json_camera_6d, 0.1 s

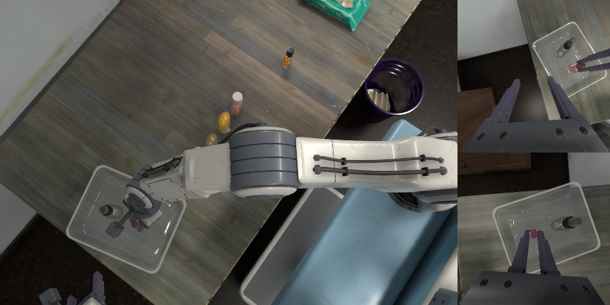R -218 170 959, -28 44 86, -69 -71 14, 16. L -303 288 843, -30 -13 95, 72 -68 13, 60. Camera 1804, 0 -19 -98
{"right": {"position": [-0.218, 0.170, 0.959], "rotation": [-0.672, 0.547, -0.499, -0.686, -0.714, 0.141], "gripper": 0.016}, "left": {"position": [-0.303, 0.288, 0.843], "rotation": [-0.624, -0.723, -0.296, 0.723, -0.678, 0.132], "gripper": 0.060}}

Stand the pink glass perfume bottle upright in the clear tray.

{"right": {"position": [-0.219, 0.172, 0.971], "rotation": [-0.671, 0.545, -0.503, -0.686, -0.714, 0.142], "gripper": 0.000}, "left": {"position": [-0.303, 0.288, 0.843], "rotation": [-0.624, -0.724, -0.296, 0.723, -0.678, 0.132], "gripper": 0.060}}
